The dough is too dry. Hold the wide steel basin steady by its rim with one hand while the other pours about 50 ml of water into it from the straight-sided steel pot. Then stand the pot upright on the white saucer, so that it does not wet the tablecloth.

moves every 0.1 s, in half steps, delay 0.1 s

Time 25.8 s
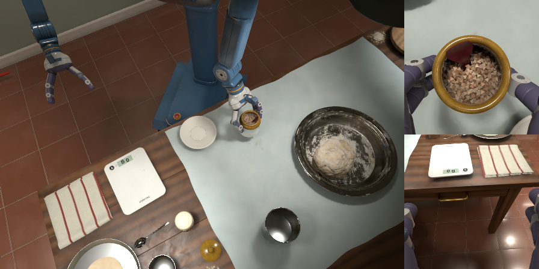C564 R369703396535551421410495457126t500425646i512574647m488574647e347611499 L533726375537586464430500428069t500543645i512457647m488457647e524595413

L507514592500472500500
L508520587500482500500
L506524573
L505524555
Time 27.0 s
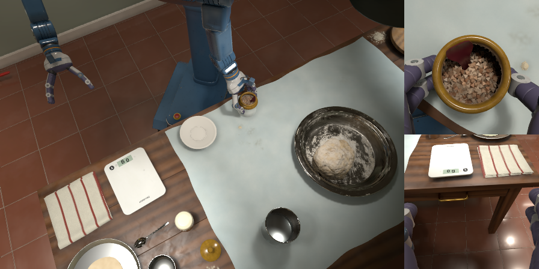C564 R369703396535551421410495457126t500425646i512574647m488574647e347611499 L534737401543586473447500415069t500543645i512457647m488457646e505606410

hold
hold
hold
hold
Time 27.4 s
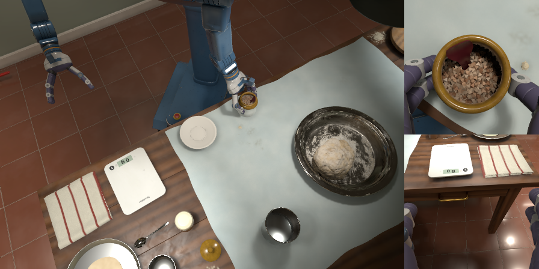C564 R369703396535551421410495457126t500425646i512574647m488574647e347611499 L534737401543586473447500415069t500543645i512457647m488457646e505606410

hold
hold
hold
hold
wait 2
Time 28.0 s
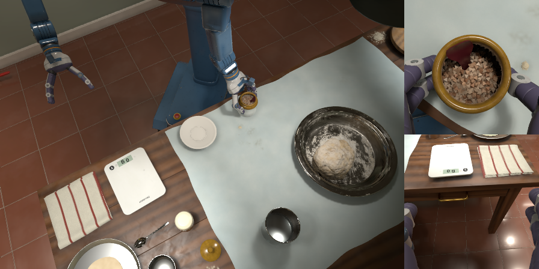C564 R369703396535551421410495457126t500425646i512574647m488574647e347611499 L534737401543586473447500415069t500543645i512457647m488457646e505606410

hold
hold
hold
hold
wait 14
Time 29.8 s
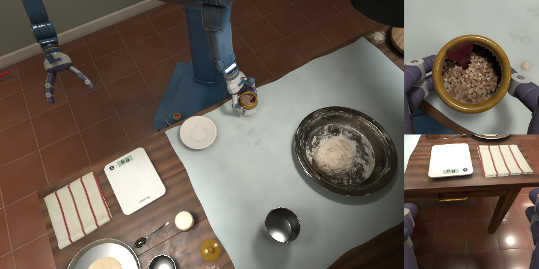C564 R369703396535551421410495457126t500425646i512574647m488574647e347611499 L534737401543586473447500415069t500543645i512457647m488457646e505606410

hold
hold
hold
hold
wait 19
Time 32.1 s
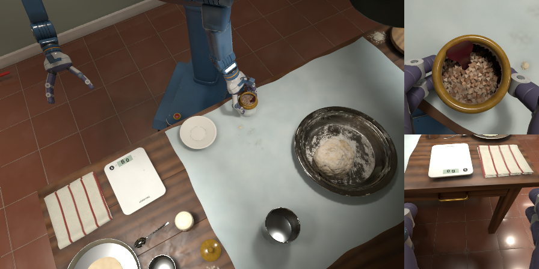C564 R369703396535551421410495457126t500425646i512574647m488574647e347611499 L534737401543586473447500415069t500543645i512457647m488457646e505606410

L502502507t500488499i500509499m500509499
Lt500499500i500501500m500501500
Lt500502500i500498500m500498500
Lt500504500i500496500m500496500
L503500505t500509500i500491500m500491500
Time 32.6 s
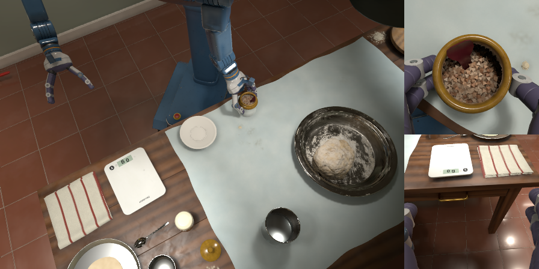C564 R369703396535551421410495457126t500425646i512574647m488574647e347611499 L534737402543586473447500415072t500545645i512456647m488456646e505607410

Lt500511500i500490500m500491500
Lt500507500i500493500
Li500497500
hold
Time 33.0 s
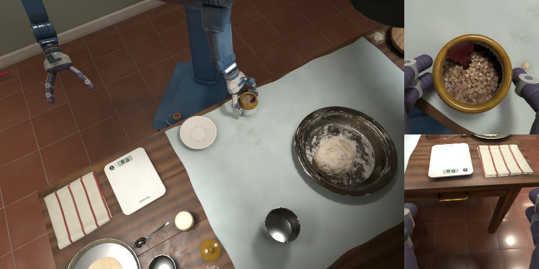C564 R369703396535551421410495457126t500425646i512574647m488574647e347611499 L534737402543586473447500415092t500555646i512447647m488447647e505607410

hold
hold
hold
hold
hold
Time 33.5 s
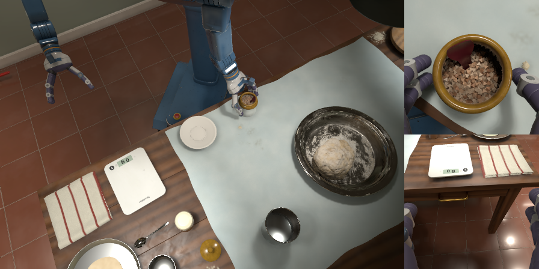C564 R369703396535551421410495457126t500425646i512574647m488574647e347611499 L534737402543586473447500415092t500556646i512446647m488446646e505607410

L503496505
L506488502
L512474497
L524456489
L537444476
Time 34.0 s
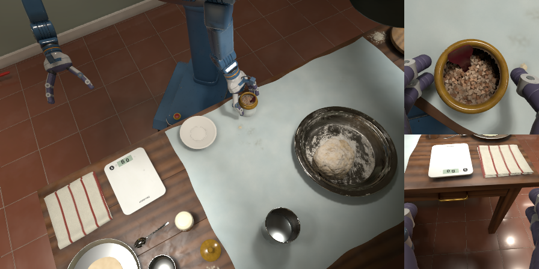C564 R369703396535551421410495457126t500425646i512574647m488574647e347611499 L535735401543586473447500415092t500556646i512446647m488446646e509604411

L550442463501504498500
L554446454503512492500
L553456452507522488500
L549466454508530483500
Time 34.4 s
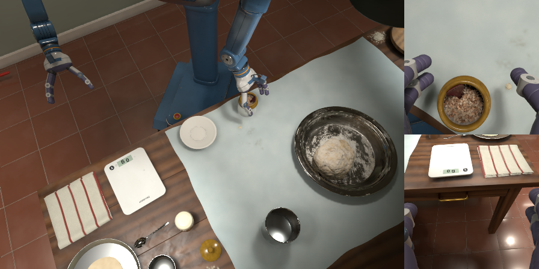C564 R369703396535551421410495457126t500425646i512574647m488574647e347611499 L543723393543586472443502418092t500556646i512446647m488446646e539594414

R493498509 L547472453508534483500
L548476451508532483500
L548480449509532482500
L548482446509534482500
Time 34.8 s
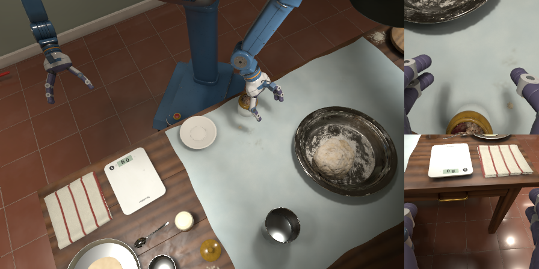C564 R368703396535551421410496457126t500425646i512574647m488574647e347611499 L551717382545583467427513433092t500556646i512446647m488446646e561596420

L545486446509534482500
L543490445509532482500
L542494444509532479500
L539498444509530479500
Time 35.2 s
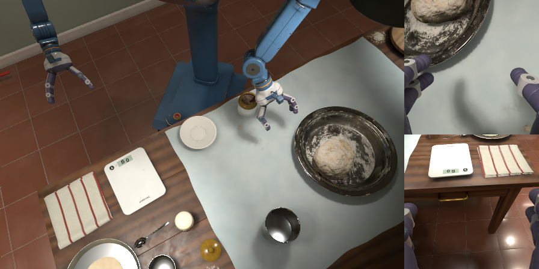C564 R369703396535551421410495457126t500425646i512574647m488574647e347611499 L560715369547580462416527453092t500556646i512446647m488446646e570600423

L539504444510530480500
L536508447509530482500
L532512459507524485500
L525514471505518487500
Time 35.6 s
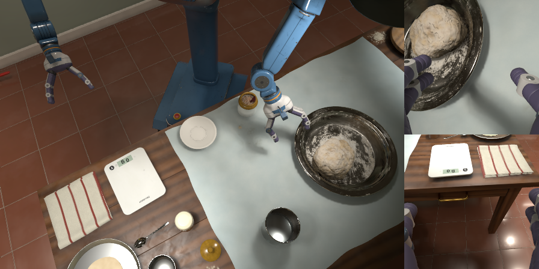C564 R369703396535551421410495457126t500425646i512574647m488574647e347611499 L566716356548576457413541474092t500556646i512446647m488446646e568603420

L518512486503512492500
L511508499501508496500
L509502505
L508498506501500498500
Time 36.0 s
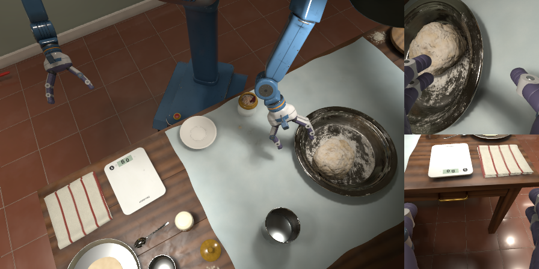C564 R369703396535551421410495458126t500425646i512574647m488574647e347611499 L569719350549574454413547485092t500556646i512446647m488446646e567606417

hold
hold
hold
L507498508
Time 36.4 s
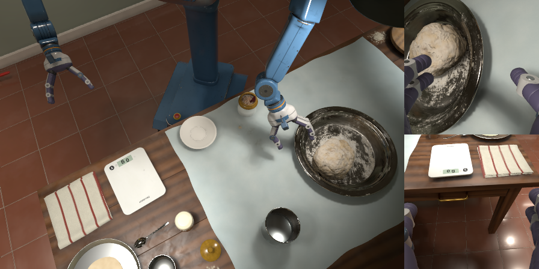C564 R369703396535551421410495457126t500425646i512574647m488574647e347611499 L569719350549574454413548485092t500556646i512446647m488446646e566606417

hold
hold
hold
hold
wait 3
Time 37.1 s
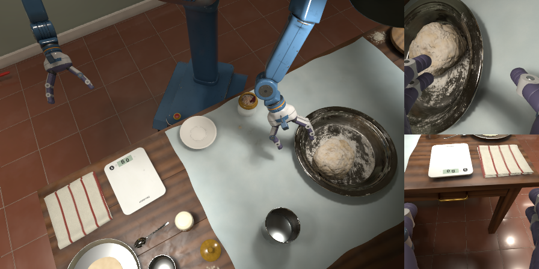C564 R369703396535551421410495457126t500425646i512574647m488574647e347611499 L569719350549574454413548485092t500556646i512446647m488446646e566606417

hold
hold
hold
hold
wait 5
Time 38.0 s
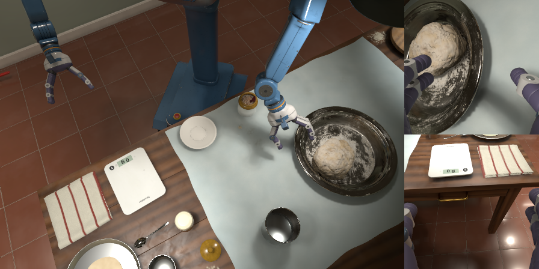C564 R369703396535551421410495457126t500425646i512574647m488574647e347611499 L569719350549574454413548485092t500556646i512446647m488446646e566606417

hold
hold
hold
hold
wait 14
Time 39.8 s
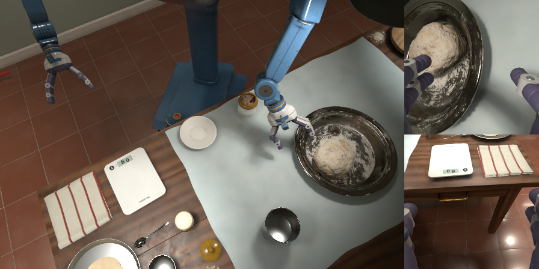C564 R369703396535551421410495457126t500425646i512574647m488574647e347611499 L569719350549574454413548485092t500556646i512446647m488446646e566606417

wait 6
L510504503t500493500i500505500m500505500
L514512498
L518526494i500505500m500505500
L523538490t500498500i500505500m500505500
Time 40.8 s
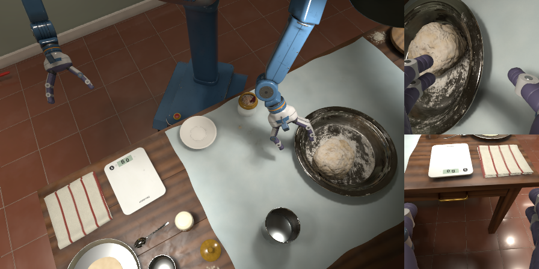C564 R369703396535551421410495457126t500425646i512574647m488574647e347611499 L570720350549574454413548485084t500551646i512449647m488449646e566607416

L525544487i500505500m500505500
L525546487t500499500i500505500m500505500
L523540490t500497500i500505500m500505500
L521534493t500497500i500505500m500505500
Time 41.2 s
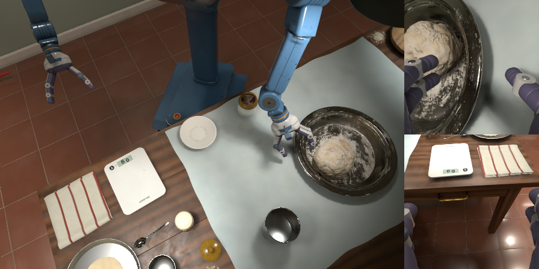C564 R369703396535551421410495458126t500425646i512574647m488574647e347611499 L574730346549574455413548485077t500549646i512455647m488455646e562613411

L517526495t500496500i500505500m500505500
L514522498t500497500i500505500m500505500
L512516501t500497500i500505500m500505500
L512512501t500495500i500505500m500505500
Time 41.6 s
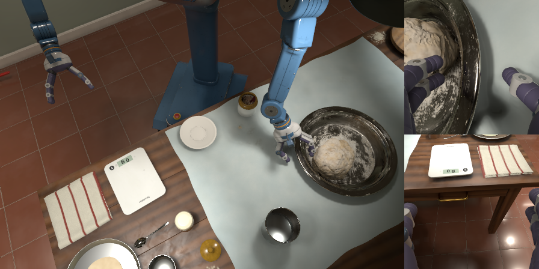C564 R369703396535551421410495458126t500425646i512574647m488574647e347611499 L577736343549574455413548485067t500545646i512460647m488460646e559619408

L509506505t500495500i500505500m500505500
Lt500495500i500505500m500505500
Lt500495500i500505500m500505500
Lt500495500i500505500m500505500
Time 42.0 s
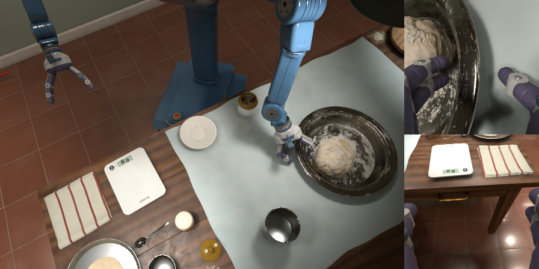C564 R369703396535551421410495457126t500425646i512574647m488574647e347611499 L577739343549574454413548485057t500540646i512466647m488466646e558621407

Lt500495500i500505500m500505500
Lt500495500i500505500m500505500
L507496508t500495500i500505500m500505500
Lt500495500i500505500m500505500
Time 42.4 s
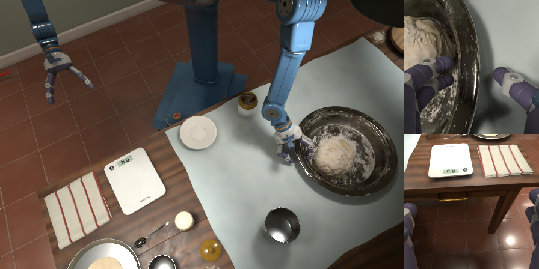C564 R369703396535551421410495457126t500425646i512574647m488574647e347611499 L577739343549574454413548485045t500534646i512471647m488472647e558621407

Lt500495500i500505500m500505500
Lt500495500i500505500m500505500
Lt500495500i500505500m500505500
Lt500495500i500505500m500505500
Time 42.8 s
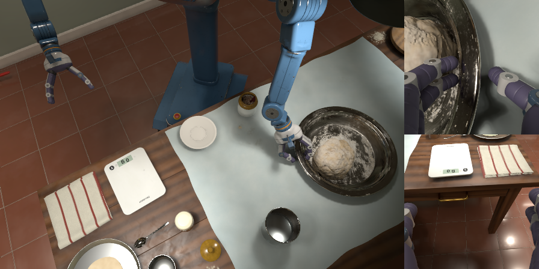C564 R369703396535551421410495457126t500425646i512574647m488574647e347611499 L578738343549574454413548485033t500528646i512477647m488478646e558621408

Lt500495500i500501500m500499500
Lt500495500m500499500
L505498507t500495500
Lt500495500
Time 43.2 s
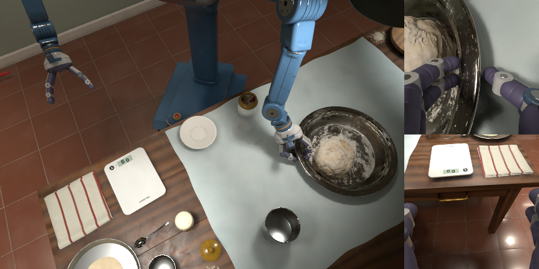C564 R369703396535551421410495457126t500425646i512574647m488574647e347611499 L578738343549574454413548485026t500522646i512479647m488478647e559621408

Lt500495500
Lt500495500
Lt500495500
Lt500495500
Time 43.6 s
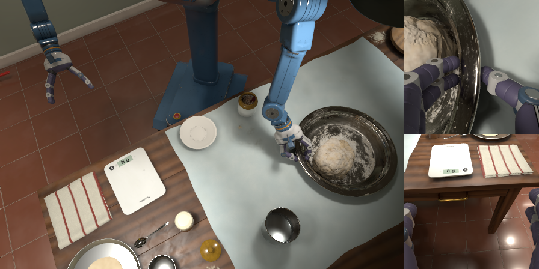C564 R369703396535551421410495457126t500425646i512574647m488574647e347611499 L578738343549574454413548485020t500516646i512479647m488478647e559621408

Lt500495500
Lt500495500
Lt500495500
Lt500499499i500502499m500502499
